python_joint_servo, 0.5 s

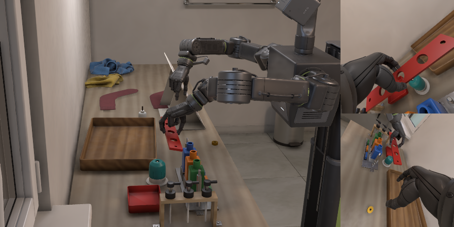R joints 58 82 -52 121 101 -63 -18, 431 -270 233, 0 0 -100, 58 81 0, 39, tips 12 4 105, 13 74 106, 5 36 62, -8 34 56, -18 33 50. L joints 102 21 -110 118 43 -81 107, 503 3 195, 21 0 -98, -98 0 -21, 38, tips 12 -13 105, 19 -63 105, 5 -64 105, -8 -34 48, -18 -34 43. Torso joints 710. Base. Camera 699 1542 835, -12 -93 -35, -99 12 2
right.servo_j([1.021, 1.424, -0.906, 2.116, 1.754, -1.093, -0.323])
right.gripper.move(0.039)
right.move_thumb(0.012, 0.004, 0.105)
right.move_index(0.013, 0.074, 0.106)
right.move_middle(0.005, 0.036, 0.062)
right.move_ring(-0.008, 0.034, 0.056)
right.move_little(-0.018, 0.033, 0.050)
left.servo_j([1.777, 0.364, -1.917, 2.055, 0.755, -1.415, 1.874])
left.gripper.move(0.038)
left.move_thumb(0.012, -0.013, 0.105)
left.move_index(0.019, -0.063, 0.105)
left.move_middle(0.005, -0.064, 0.105)
left.move_ring(-0.008, -0.034, 0.048)
left.move_little(-0.018, -0.034, 0.043)
torso.move(0.710)
base.move(0.000, 0.000, 0.000)

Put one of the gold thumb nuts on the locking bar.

right.servo_j([1.017, 1.414, -0.910, 2.088, 1.760, -1.095, -0.343])
right.move_thumb(0.012, 0.003, 0.105)
right.move_middle(0.005, 0.036, 0.061)
right.move_ring(-0.008, 0.034, 0.055)
left.servo_j([1.771, 0.350, -1.917, 2.027, 0.760, -1.405, 1.863])
left.gripper.move(0.023)
left.move_thumb(0.015, -0.047, 0.094)
left.move_index(0.018, -0.045, 0.100)
left.move_middle(0.004, -0.047, 0.099)
base.move(-0.071, 0.068, 0.002)
